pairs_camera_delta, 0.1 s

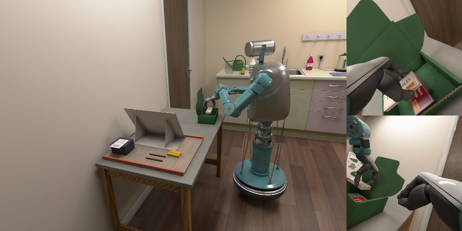R 436 -171 2103, -59 79 -16, -77 -61 -17, 0, tips 13 40 123, 22 48 125, 4 50 125. L 337 -64 1941, 6 93 36, 95 6 -32, 36, tips 15 -18 124, 21 -69 125, 4 -70 125. Base. Camera 771, -6 -93 -37

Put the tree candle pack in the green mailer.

R: position x=+0 y=+0 z=+0 rotation rx=+0.0 ry=+0.0 rz=+0.1 grip=+1 thumb thumb_x=+0 thumb_y=+3 thumb_z=-1 index index_x=+0 index_y=+3 index_z=+0 middle middle_x=+0 middle_y=-1 middle_z=+0 | L: position x=+4 y=+21 z=+24 rotation rx=+0.3 ry=+0.1 rz=+0.0 grip=-15 thumb thumb_x=+2 thumb_y=-26 thumb_z=-7 index index_x=-1 index_y=+19 index_z=-6 middle middle_x=+1 middle_y=+11 middle_z=-4 | base forward=+0 left=+0 turn_left=+0.0
